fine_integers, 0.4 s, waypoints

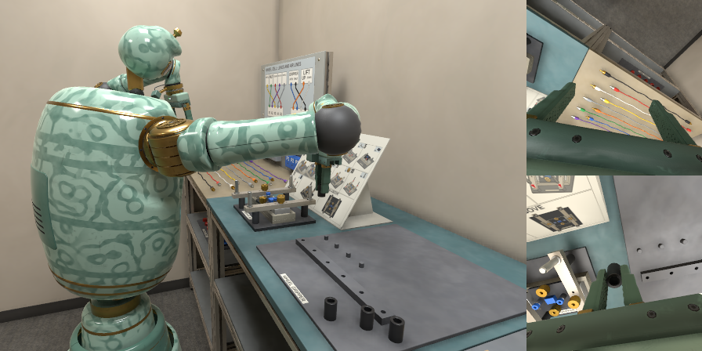R 490 -294 136, -1 -1 -100, -34 -94 1, 20. L 379 298 273, 21 0 -98, -1 100 0, 110. Base. Camera -214 -864 388, 63 74 -24, 76 -65 0
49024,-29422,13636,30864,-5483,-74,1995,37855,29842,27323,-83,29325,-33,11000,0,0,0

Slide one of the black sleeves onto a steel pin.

54539,-20592,15527,30914,-5474,6,0,37838,29849,27320,-81,29328,-53,11000,-2,7,3
